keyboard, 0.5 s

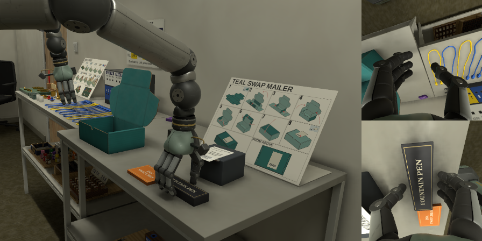R 14 341 758, -1 100 0, -78 -1 -62, 67, tips 0 -43 145, 23 42 147, 0 42 147, -23 42 147. L -480 233 1356, 14 98 12, -31 -7 95, 39, tips 0 29 145, 23 -28 147, 0 -27 146, -23 -27 147. Base. Camera 367, 1 22 97, 100 -4 0

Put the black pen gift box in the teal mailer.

R> f5 x10 thumb 0 5 0 index 0 -5 0 middle 0 -5 0 ring 0 -5 0
